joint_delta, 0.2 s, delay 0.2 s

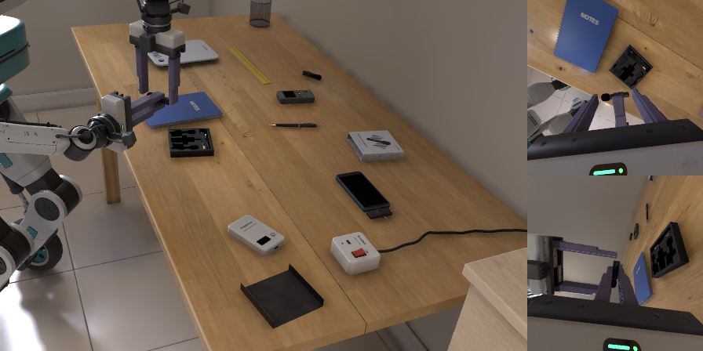R joints 61 39 -90 85 14 32 -40, 534 30 135, 26 97 0, 0 0 -100, 14. L joints 110 8 -117 69 -62 77 129, 531 40 148, -1 0 -100, 97 -25 -1, 80. Torso joints 283. Base. Camera 1112 -1184 817, -20 81 -55, 96 28 7

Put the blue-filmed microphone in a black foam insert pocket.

R500500500500500500500514 L500500500500500500500480 B500500500
